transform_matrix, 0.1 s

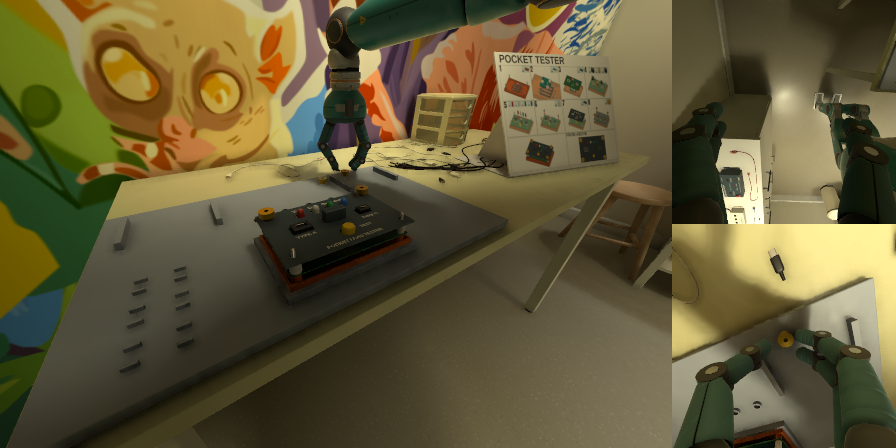R 629 -344 44, -1 0 -100, -34 -94 1, 26, tips 0 -22 145, 12 21 146, -12 21 147. L 338 506 386, 0 0 -100, 0 -100 0, 126, tips 0 75 145, 12 -74 147, -12 -74 147. Base. Head -31 31. Camera 174 -47 206, 73 -44 -51, -52 -86 0
right matrix: 0.939 -0.343 -0.005 0.629 -0.343 -0.939 -0.005 -0.344 -0.003 0.006 -1.000 0.044; gripper: 0.026; thumb: 0.000 -0.022 0.145; index: 0.012 0.021 0.146; middle: -0.012 0.021 0.147
left matrix: 1.000 0.000 -0.001 0.338 0.000 -1.000 0.000 0.506 -0.001 0.000 -1.000 0.386; gripper: 0.126; thumb: 0.000 0.075 0.145; index: 0.012 -0.074 0.147; middle: -0.012 -0.074 0.147
base: 0.000 0.000 0.000
head: -0.544 0.540

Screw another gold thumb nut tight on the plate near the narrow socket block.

right matrix: 0.941 -0.340 -0.002 0.629 -0.340 -0.941 -0.001 -0.344 -0.001 0.002 -1.000 0.044; gripper: 0.025
head: -0.542 0.540
